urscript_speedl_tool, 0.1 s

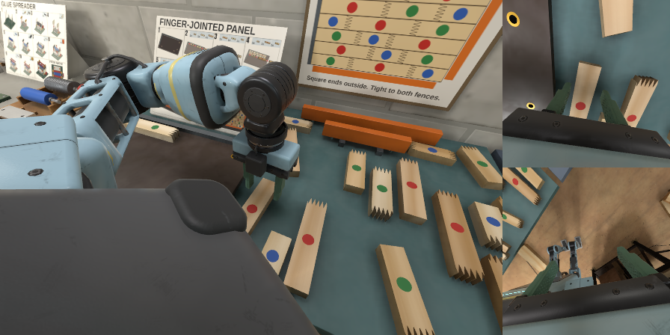R 308 87 -247, 0 100 0, 54 0 -84, 110. L 25 350 303, 0 100 0, 87 -1 -50, 55. Base. Head 57 44. Camera 1244, 0 69 72, 100 0 0

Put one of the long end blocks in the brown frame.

speedl(in_tool([0.000, 0.000, 0.000, 0.00, 0.00, 0.00]), a=5) # right
rq_move(0) # right
speedl(in_tool([0.005, -0.005, 0.084, 0.00, 0.00, 0.00]), a=5) # left
rq_move(127) # left
set_base([0.000, 0.000, 0.00])
set_head([0.00, 0.00])
